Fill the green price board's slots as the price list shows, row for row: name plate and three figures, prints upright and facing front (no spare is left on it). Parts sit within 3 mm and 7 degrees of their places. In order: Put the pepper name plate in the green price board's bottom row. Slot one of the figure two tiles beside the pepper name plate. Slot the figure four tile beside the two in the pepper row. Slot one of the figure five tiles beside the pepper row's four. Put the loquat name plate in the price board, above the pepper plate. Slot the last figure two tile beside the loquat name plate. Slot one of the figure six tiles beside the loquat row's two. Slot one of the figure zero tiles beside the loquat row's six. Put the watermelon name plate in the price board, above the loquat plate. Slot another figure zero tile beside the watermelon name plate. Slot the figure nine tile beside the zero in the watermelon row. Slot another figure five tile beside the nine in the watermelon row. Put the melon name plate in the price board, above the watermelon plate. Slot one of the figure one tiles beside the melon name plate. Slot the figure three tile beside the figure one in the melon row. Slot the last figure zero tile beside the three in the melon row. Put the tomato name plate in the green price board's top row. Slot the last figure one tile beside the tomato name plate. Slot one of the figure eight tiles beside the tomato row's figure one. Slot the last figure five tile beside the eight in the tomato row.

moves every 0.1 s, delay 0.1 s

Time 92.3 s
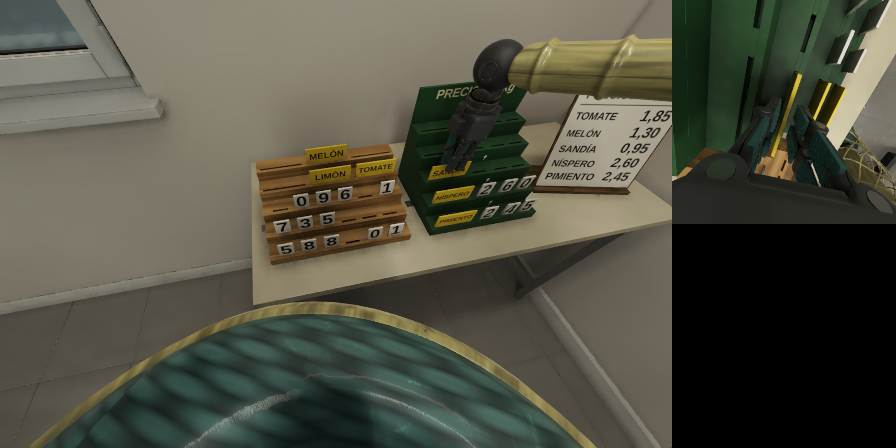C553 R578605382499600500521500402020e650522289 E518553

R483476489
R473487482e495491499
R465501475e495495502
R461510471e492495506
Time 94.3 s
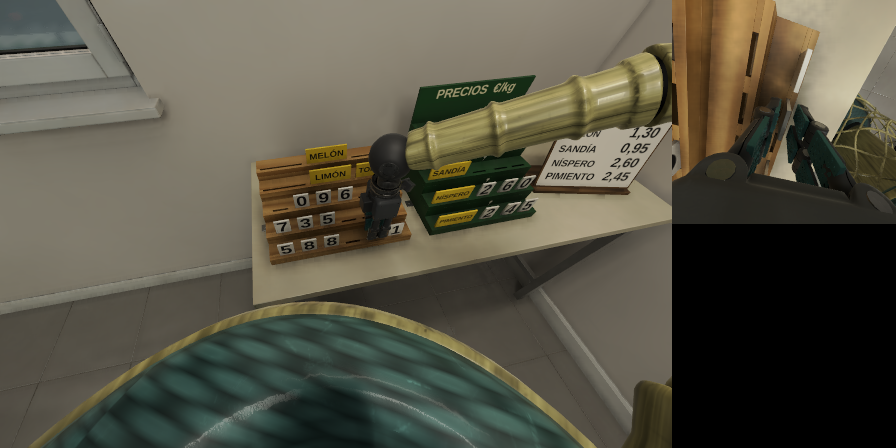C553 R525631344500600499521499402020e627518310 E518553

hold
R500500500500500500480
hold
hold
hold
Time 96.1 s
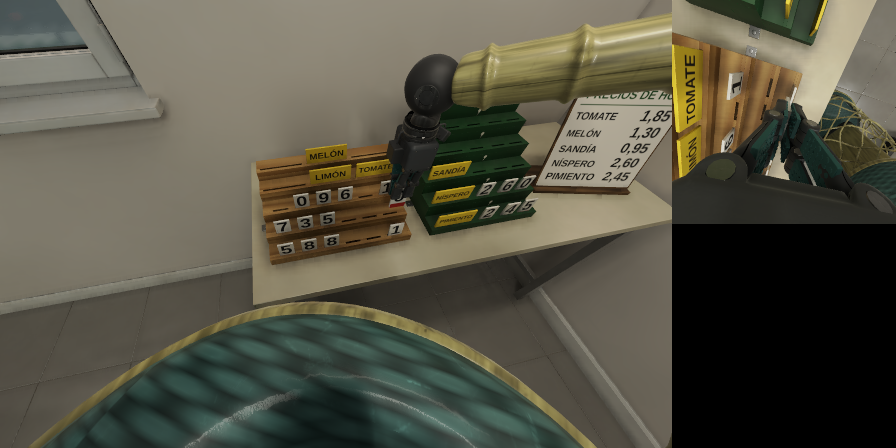C553 R539601352499600499521500402004e637508294 E518553

R549488527e521509482
R548489527e518509484
R548490527e515508486
R548490527e514508487
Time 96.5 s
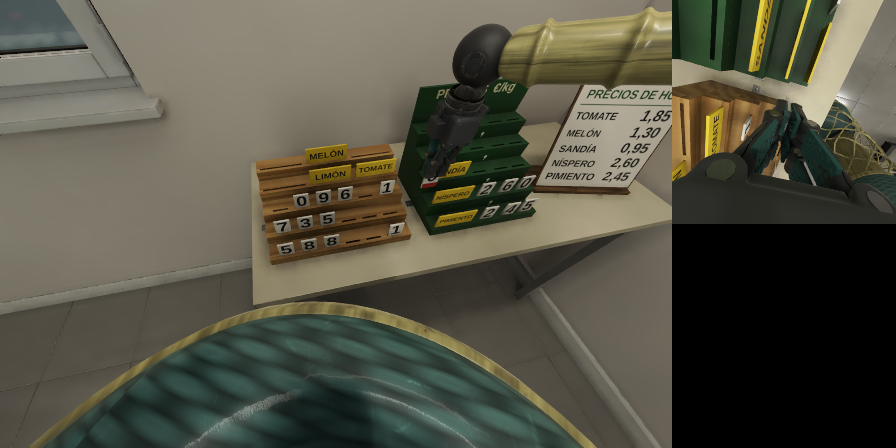C553 R560595364499600499521499402004e647512285 E518553

R549489528e512508490
R549489528e510507491
R549489528e507506494
R548493527e506507496
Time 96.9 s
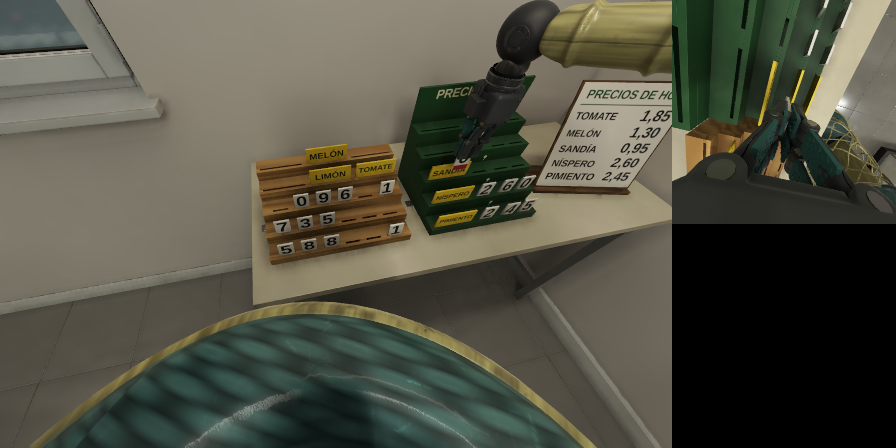C553 R581590376499600499521499402004e653516280 E518553

R547498526e505509499
R541509523e504512503
R530523518500500499500e504514505
R518530511e504515506
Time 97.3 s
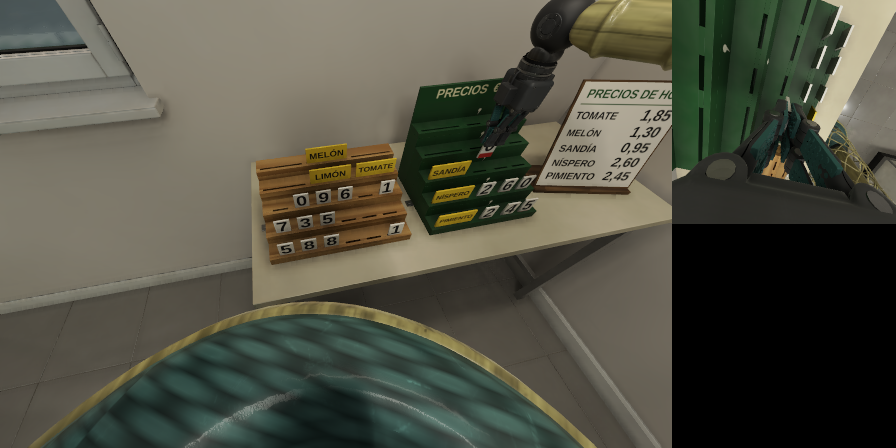C553 R600591386499600499521499402004e655520279 E518553

R508530505
R502523502
R499515500
R499508500
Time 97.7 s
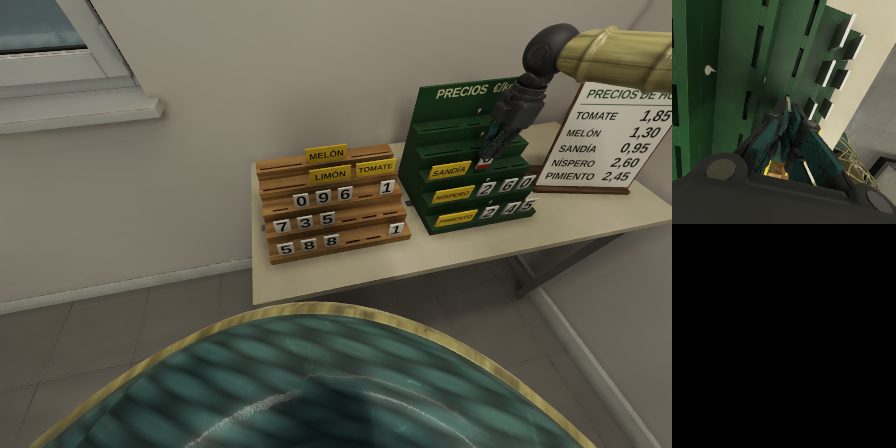C553 R604603388499600499521499402004e656525282 E518553

hold
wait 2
R500500500
R500502500
R500505500
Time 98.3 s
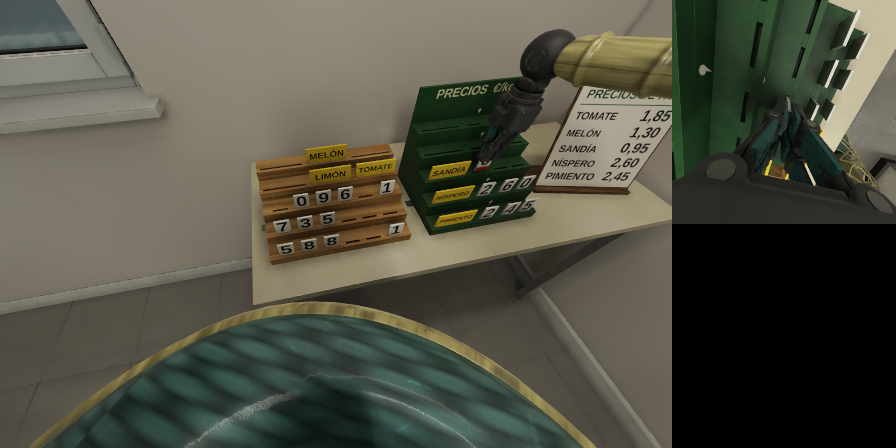C553 R604604388499600499521499402004e657526282 E518553

R499507500
R499510499
R499512499
R500508500
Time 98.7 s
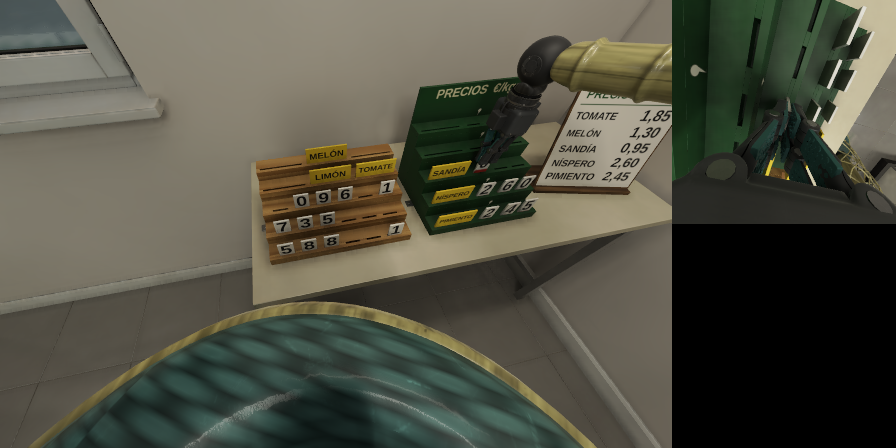C553 R604607388500600499521499402004e657527282 E518553

hold
hold
hold
R499500500500500500514
hold
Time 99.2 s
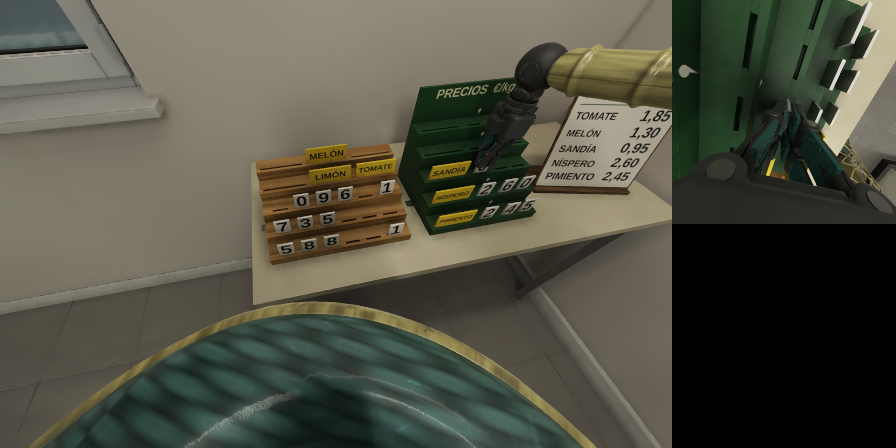C553 R604609388500600499521499402004e657527283 E518553

hold
hold
R500497500e502503499
R500492500
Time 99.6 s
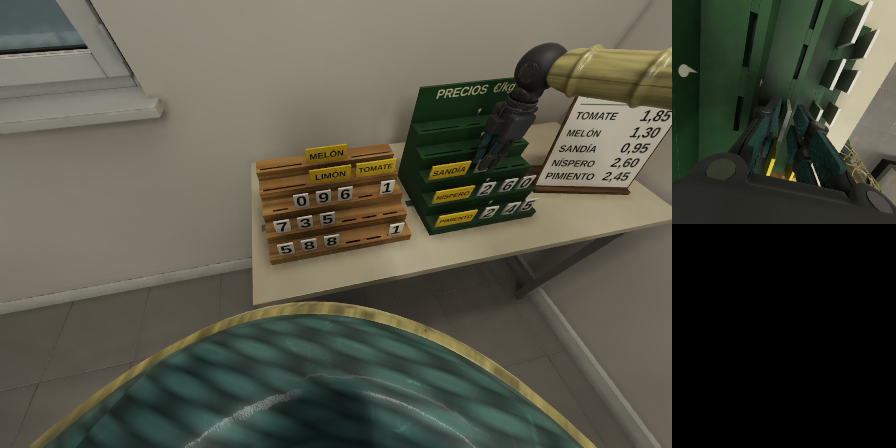C553 R604610388500600499521499402020e657527283 E518553

R499485500
R496476499
R486474497
R471480494e493489503
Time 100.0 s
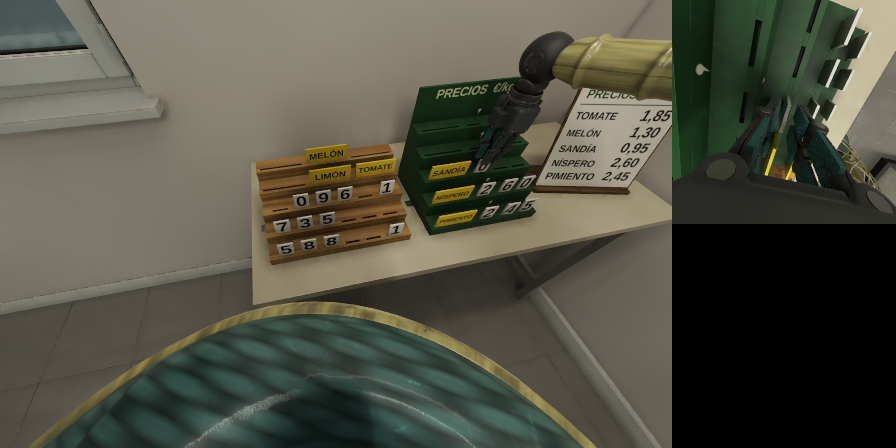C553 R603604388499600499521499402020e656526282 E518553

R457490491500500500500e490491509
R448497489e486490513
R445500488e484489515
R444502488e482490517
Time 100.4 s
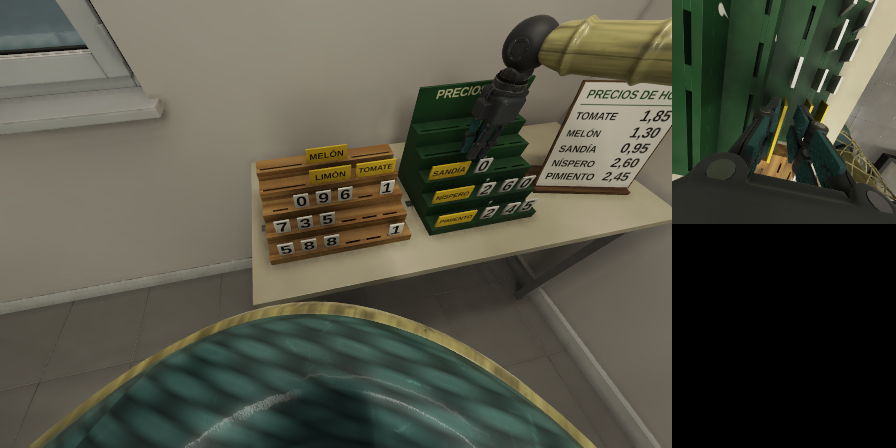C553 R584598384500600499521500402020e650519287 E518553

R445502489e480491519
R444503488e479492520
R444503488e477491521
R445503488e475491521
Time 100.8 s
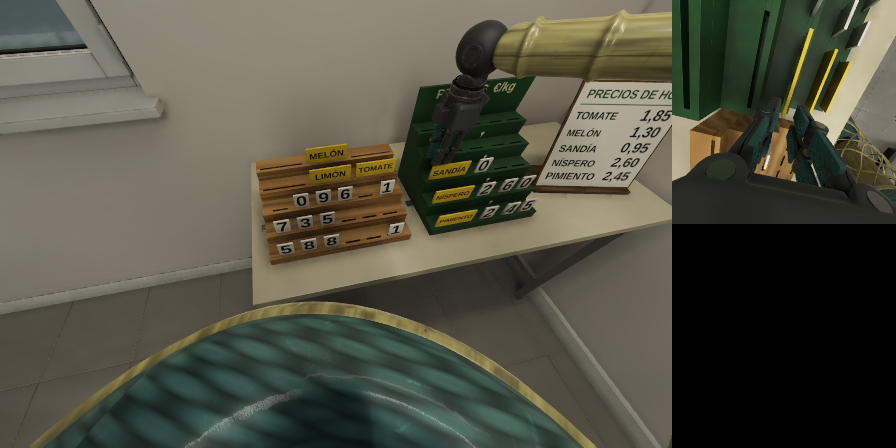C553 R560599379500600499521499402020e641515295 E518553

R445503488e473492522
R444503488e471492522
R444503488e469492522
R445503488e467492522
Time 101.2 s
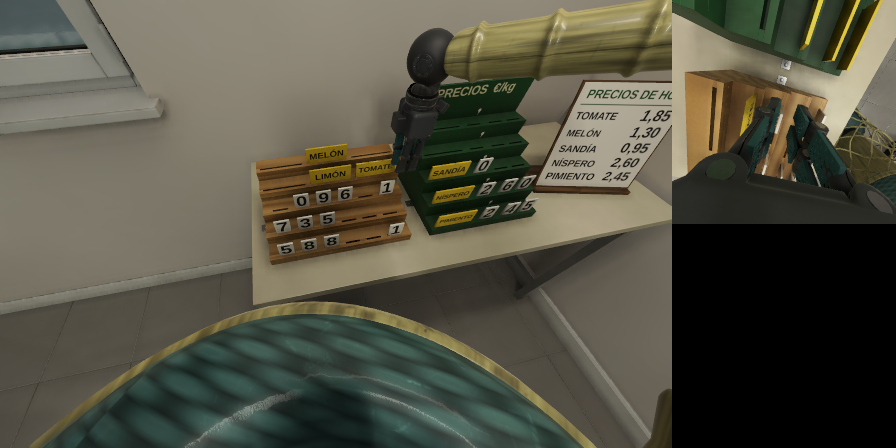C553 R539600374500600499521499402020e631512303 E518553

R445503488e466493522
R444503488e463494522
R444504488e462495521
R445505489e461496520
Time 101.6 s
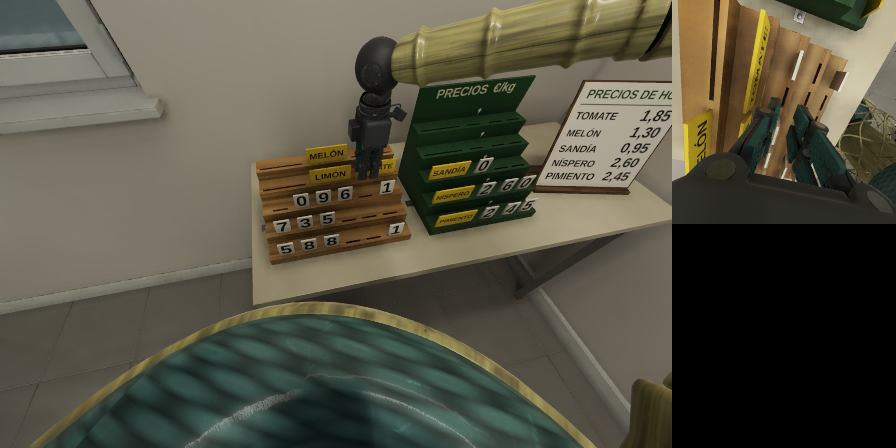C553 R512602368500600499521499402020e611508315 E518553

R450509489e462498519
R458515491e467502518
R472521494e477507515
R487526497e488511511
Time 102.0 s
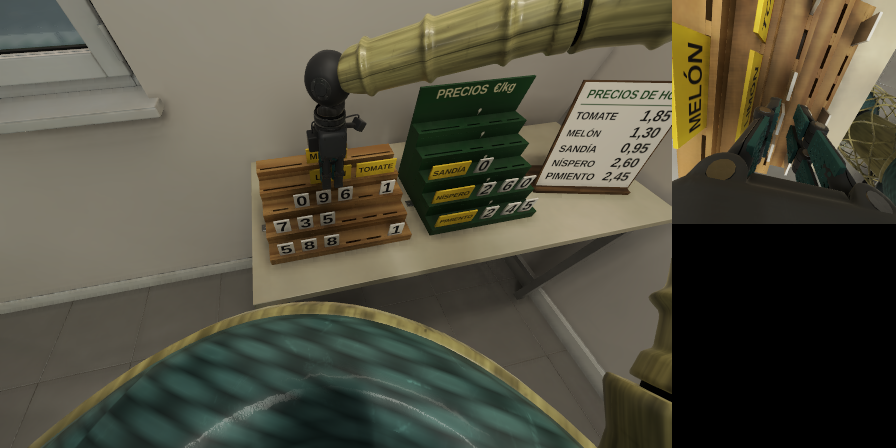C553 R494606364500600499521499402020e599508321 E518553

R497524499e497510507
R500516500e499507505
R500508500e500504503
R500504500e501502501
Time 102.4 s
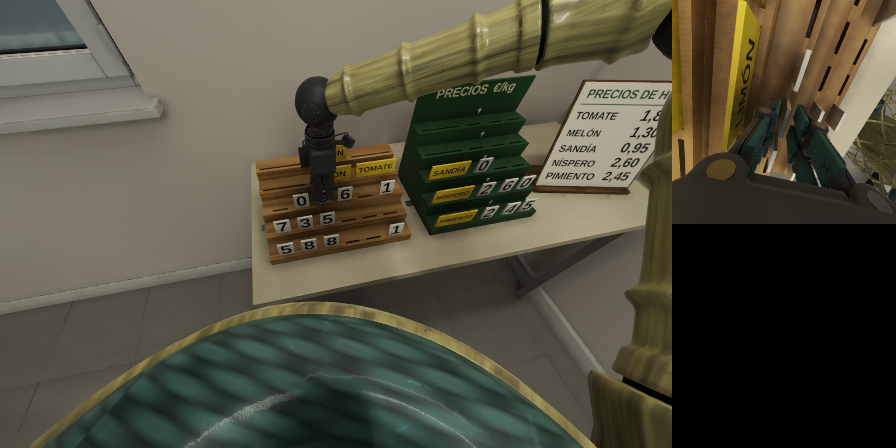C553 R490616363500600499521499402020e595512325 E518553

Re501501500
hold
hold
R500499500501500500480
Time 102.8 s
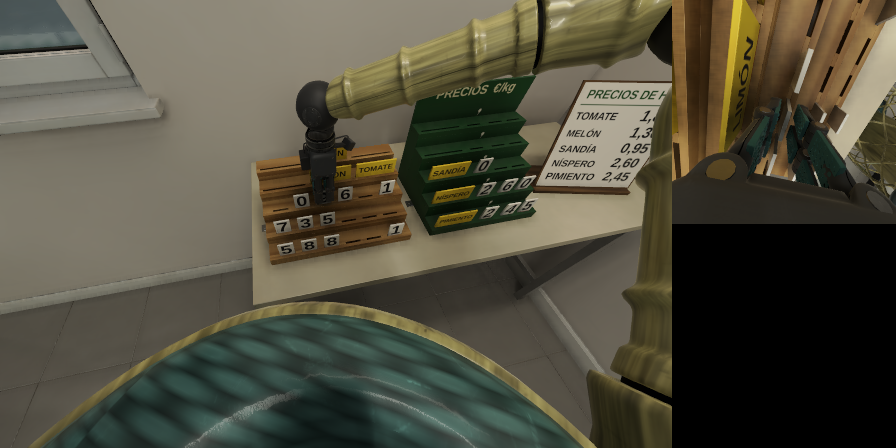C553 R491617364499600499521499402020e595512325 E518553

hold
R500500499500500500500
hold
hold
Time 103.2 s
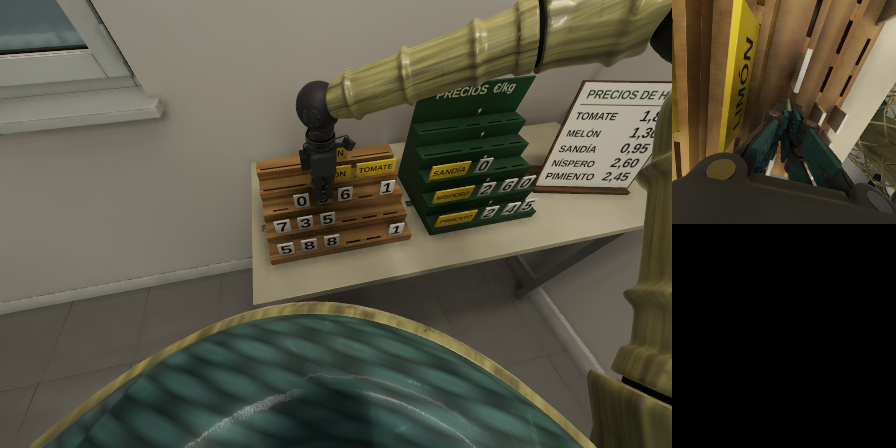C553 R491616363499600500521500402004e595512325 E518553

hold
R500498500
R500493500
R500485500
R500475500e504491493
R503464501e507487489
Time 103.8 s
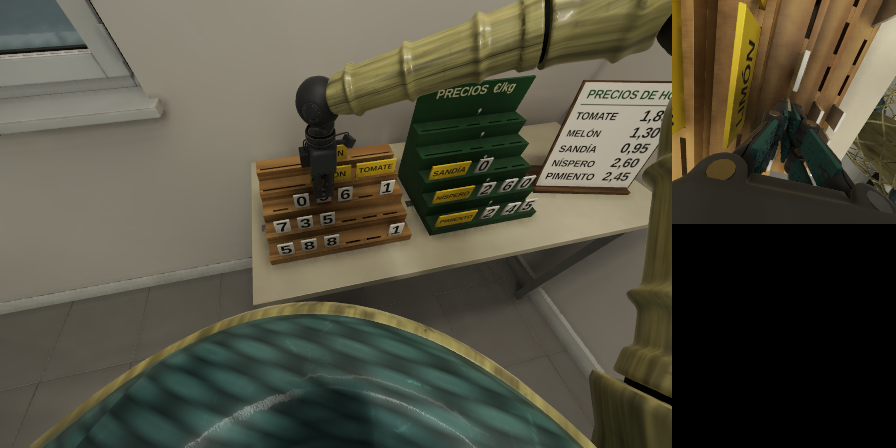C553 R491613363499600500521500402004e596510324 E518553

R508456502e511484485
R519456504e519485482
R532462507e527489480
R542473509e533496480
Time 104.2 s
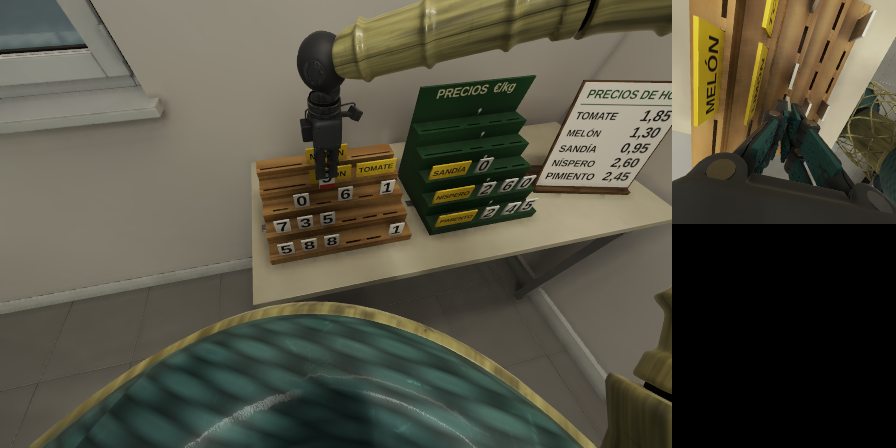C553 R495596364499600500521500402004e601504318 E518553

R549485510e536502480
R552493511e536505481
R552497512e535507481
R553499512e534509481
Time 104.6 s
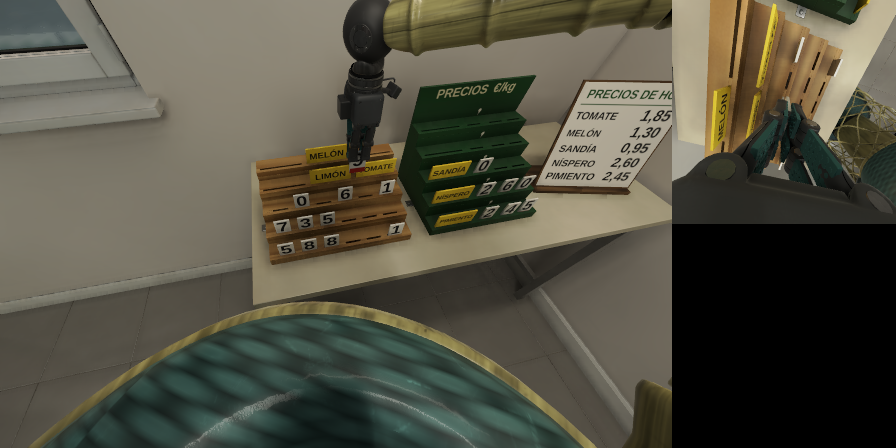C553 R518588369499600500521500402004e620505306 E518553

R553499511e532509480
R553498511e530509480
R553498512e529509480
R553499512e527510481
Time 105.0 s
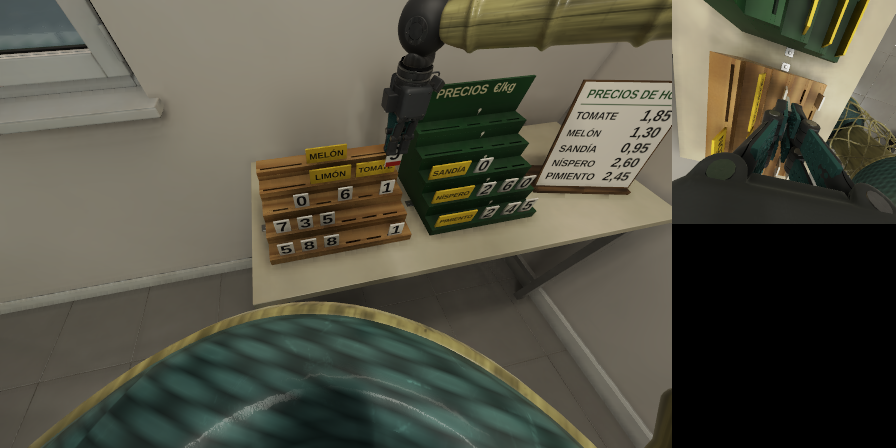C553 R538587374499600500521500402004e631508300 E518553

R553499512e525510481
R552499511e523510482
R552498511e521510482
R553499511e519510483
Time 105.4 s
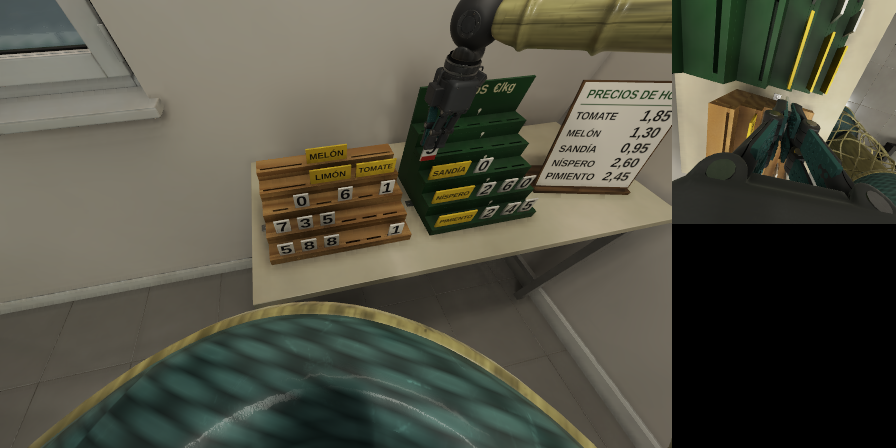C553 R561587379499600500521500402004e643513291 E518553

R553499512500500499500e518510484
R552498512e516509486
R552498511e514509487
R552499511e513509487
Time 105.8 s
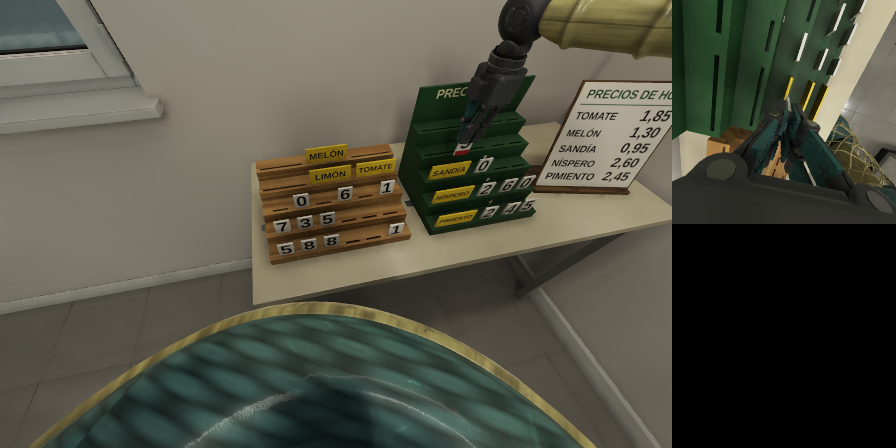C553 R584587384499600499521500402004e651517284 E518553

R552500512e511510490
R552504512e511511492
R549511511e510512494
R541520509500500499500e508514497
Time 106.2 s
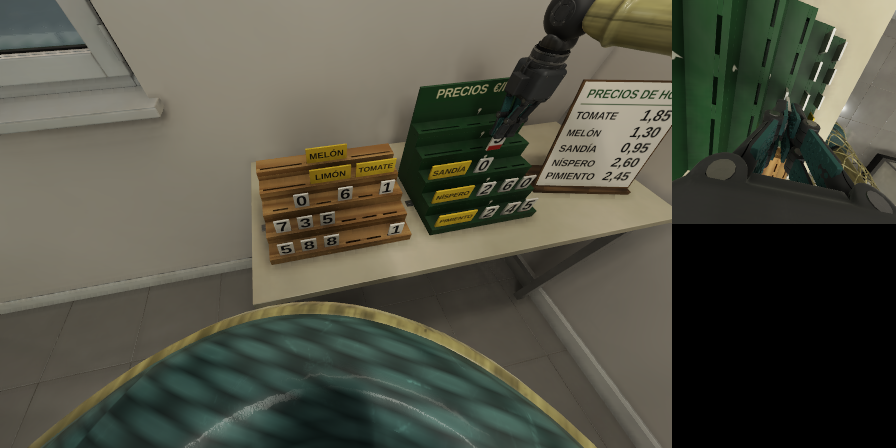C553 R607587389499600499521499402004e656522279 E518553

R528528506e506514500
R515531504e505514501
R506527502e504512502
R502521500
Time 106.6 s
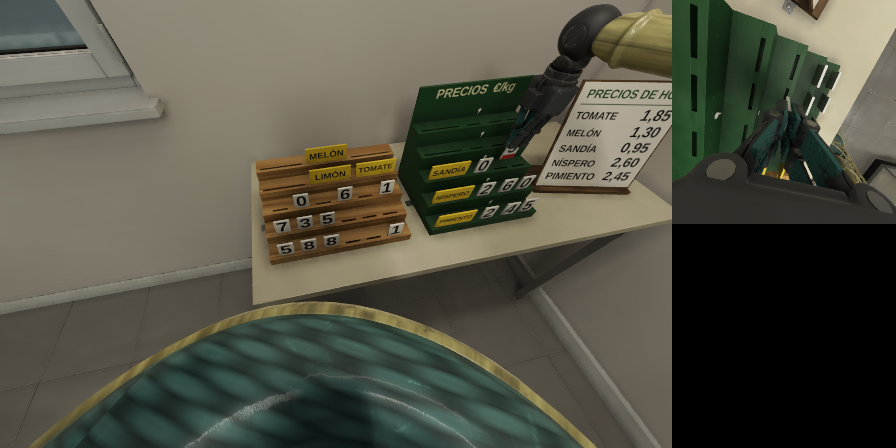C553 R621599392500600499521499402004e660529279 E518553

R500514500
R499507500
hold
hold
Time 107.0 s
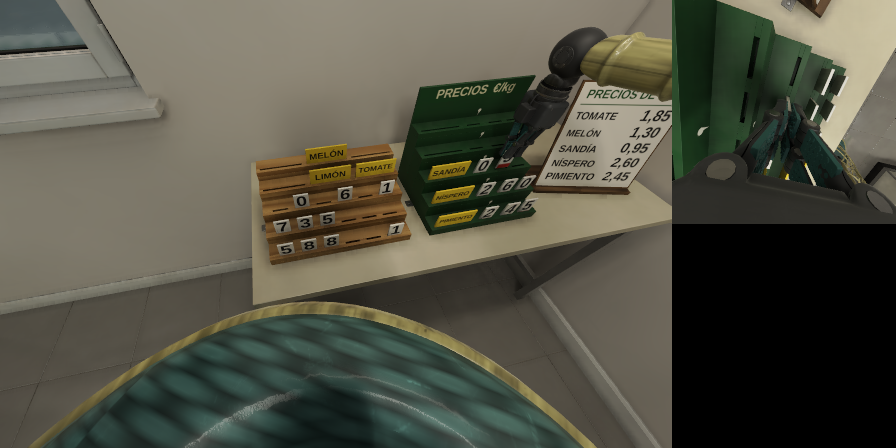C553 R621605392500600499521499402004e660531279 E518553

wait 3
R500500500
R500503500
R500507499
R499511499
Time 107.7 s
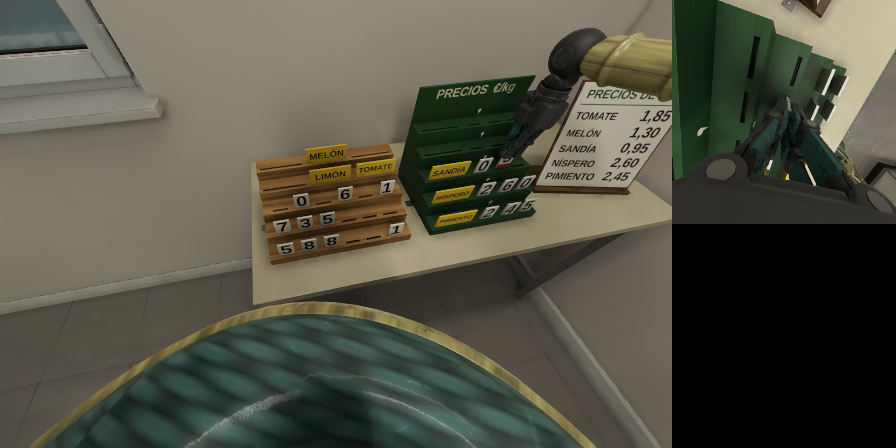C553 R621605392500600499521499402004e660531279 E518553

R499512500
R499508500
hold
hold
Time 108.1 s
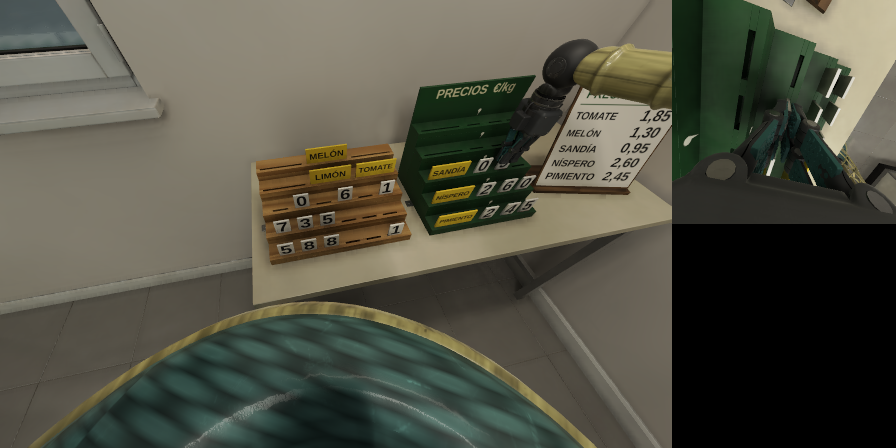C553 R621609392500600499521499402004e660532280 E518553

hold
hold
R500501500
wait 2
R500501500500500500514
hold
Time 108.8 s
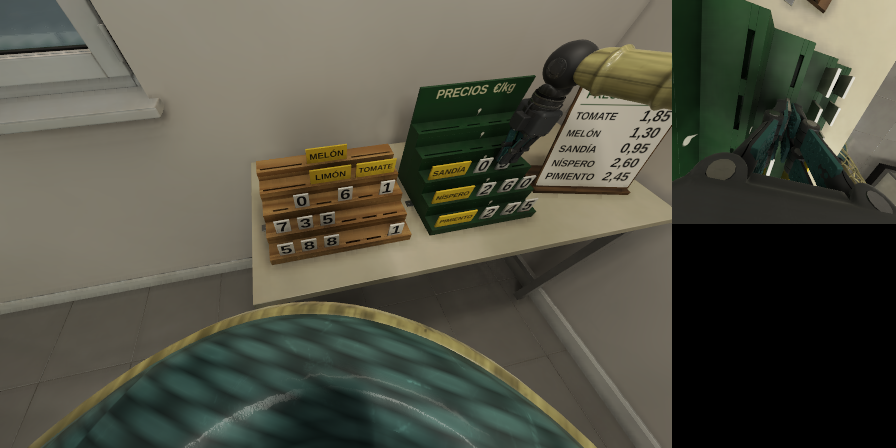C553 R621609392500600499521499402004e661532280 E518553

hold
hold
R499496500
R499492500
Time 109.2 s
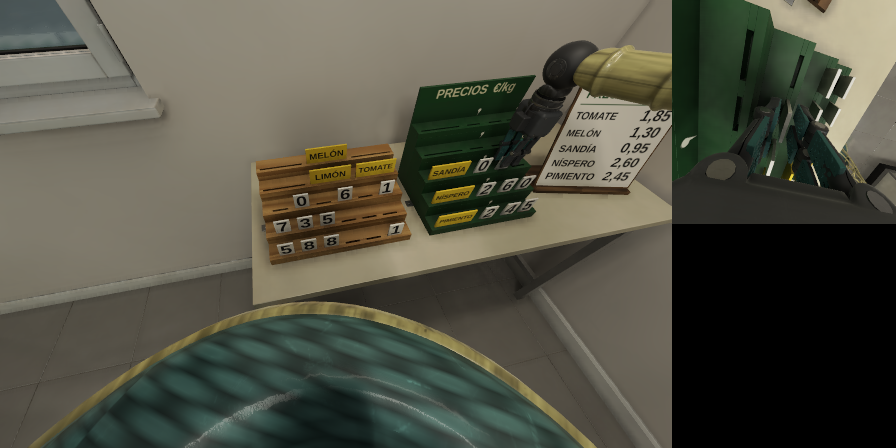C553 R621610392499600499521499402020e661532279 E518553

R499485500e500497498
R497476499e499493497
R488475496e498490497
R473481492e496489499
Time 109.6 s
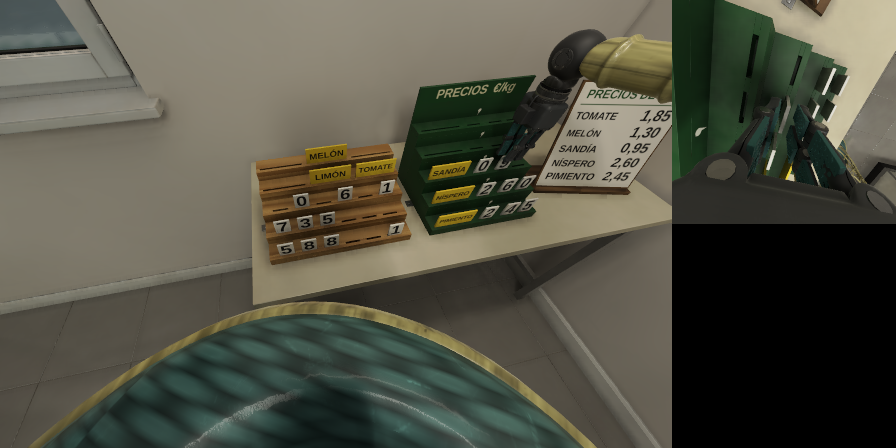C553 R621604391500600499521499402020e660530279 E518553

R460490488e495491502
R452497485
R448500483
R446502483e491491508
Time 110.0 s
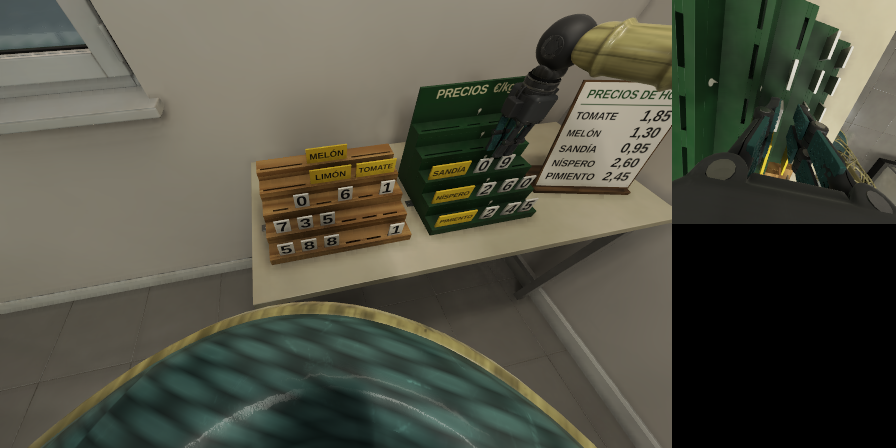C553 R606598387500600500521500402020e658526279 E518553

R446504483e490494511
R447505483e488493513
R448504484e486492515
R448503484e485492516
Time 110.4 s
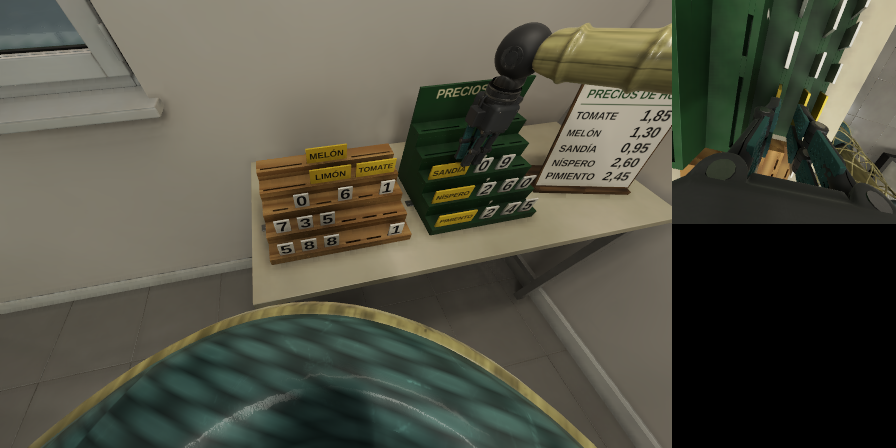C553 R583600379500600500521499402020e653522284 E518553

R447504483e483491517
R447504483e481491518
R446504483e479491520
R446504483500500501500e476491521
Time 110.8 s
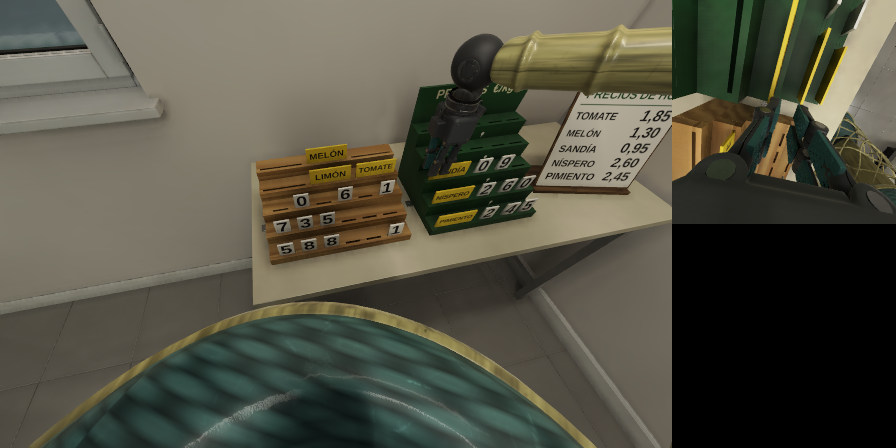C553 R560602372500600499521499402020e646518291 E518553

R447504484e475491521
R448504484e473492522
R448504483e471492522
R447504483e468492523
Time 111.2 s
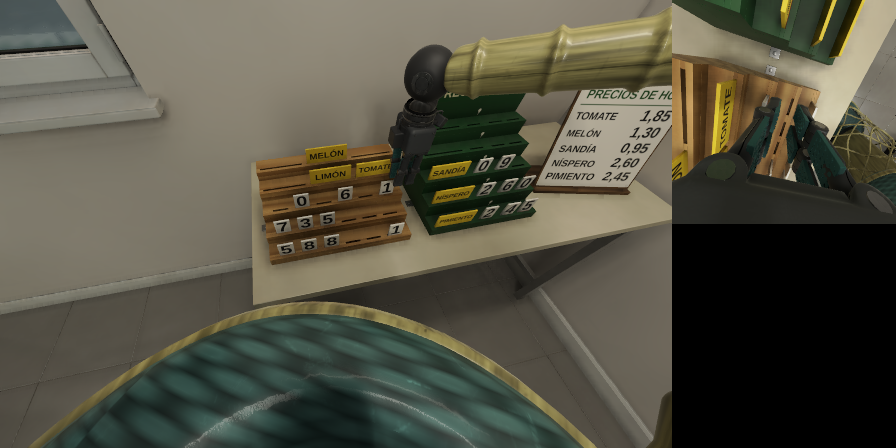C553 R538604365500600500521500402020e634514301 E518553

R447504483e466493523
R447505483e464493523
R448507484e462494522
R449510484e461497522
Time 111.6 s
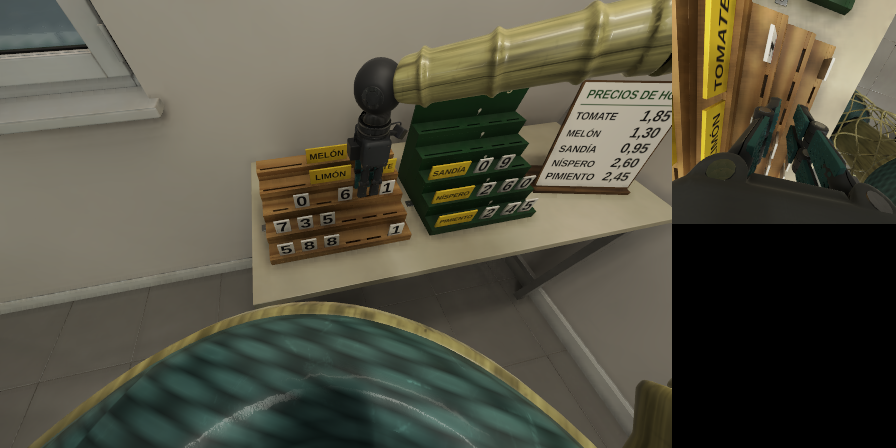C553 R512606357500600500521500402020e615509313 E518553

R455516486e464502522
R465525489e470507520
R479530493e479511517
R491530497e490513512
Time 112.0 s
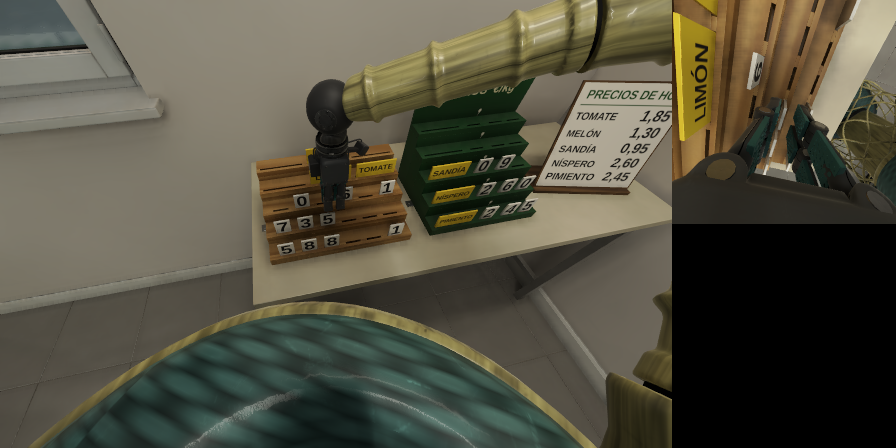C553 R496613351500600499521499402020e603510320 E518553

R499524500e497512508
R500516500
R500508500
hold
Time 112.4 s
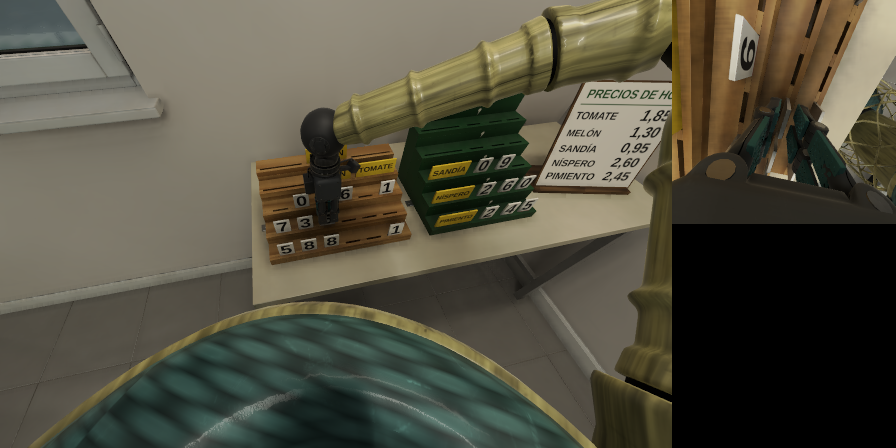C553 R493623351500600499520499402020e600515324 E518553

hold
hold
hold
R500500500500500500480
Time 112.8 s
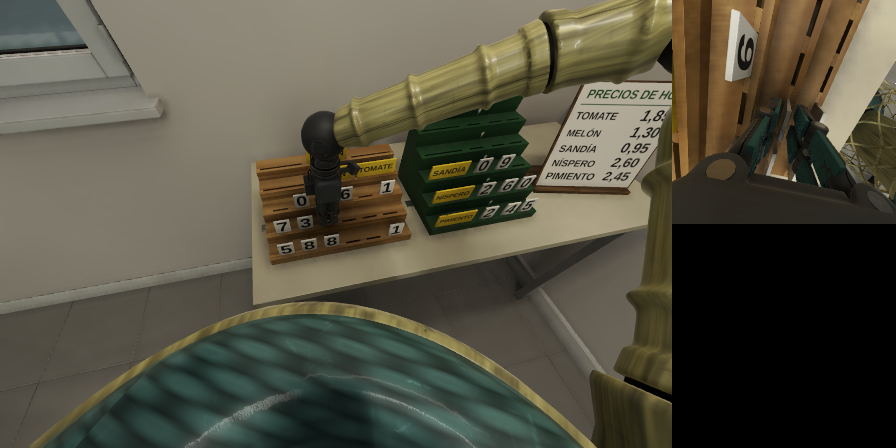C553 R493624351499600499521500402020e600515325 E518553

hold
hold
hold
R500499500
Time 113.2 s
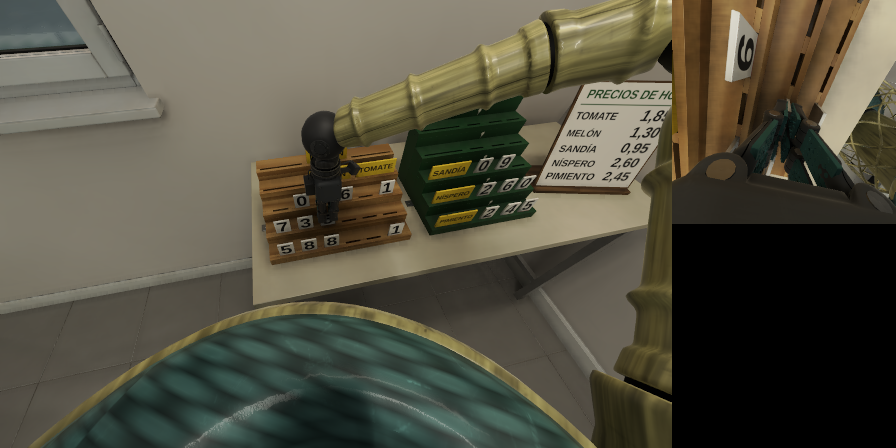C553 R493624351499600499521500402004e600515325 E518553

R500495500
R500489500
R503479501e506492493
R509472503e514490488
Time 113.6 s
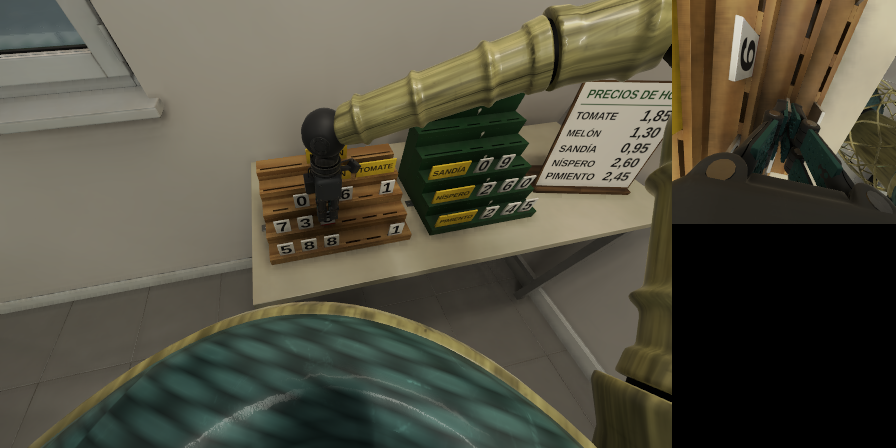C553 R493622351499600499521500402004e600514324 E518553

R524470507e525490482
R539473512e535493478
R548477514e541497475
R550482516e540501475
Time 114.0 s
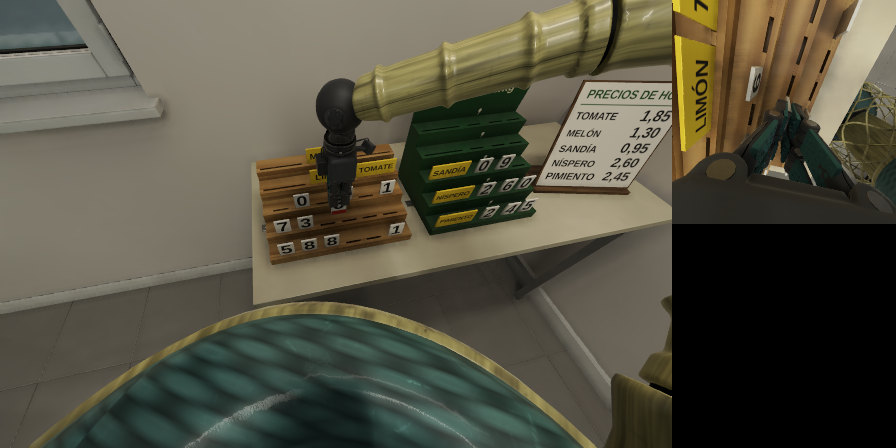C553 R503610354499600500521500402004e611510317 E518553

R551485516e538503475
R552486516e536503474
R552487516e533504475
R552488516e531505475
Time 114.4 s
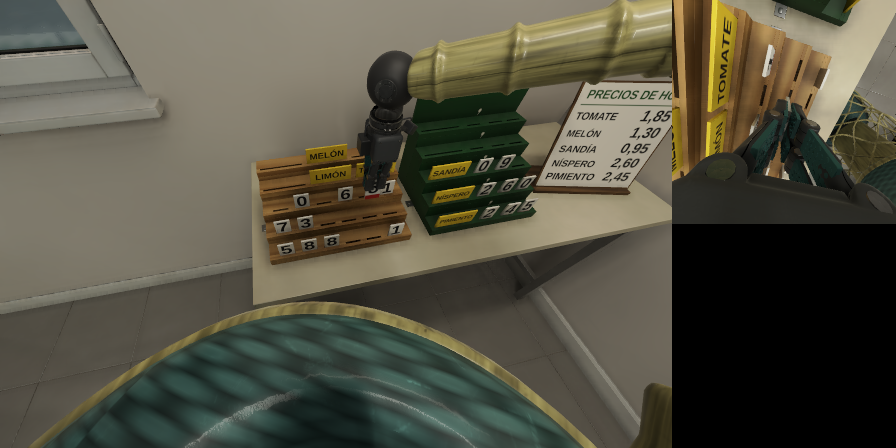C553 R525603361499600499521500402004e628511305 E518553

R552488517e529506476
R552488517e527507476
R552489516e524506477
R553490516e522506478
